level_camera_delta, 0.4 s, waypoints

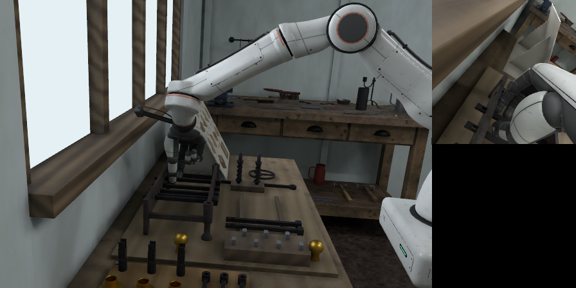R -104 394 1093, -8 100 0, 8 1 100, 14, tips 21 49 177, 34 84 178, 9 84 178, -14 58 91, -31 56 82. Base. Camera 481, 1 26 97, 100 -5 0

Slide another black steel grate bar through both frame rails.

R512434493500500501500t500500500i500500500m500499500r500499502l501499503 B500500500
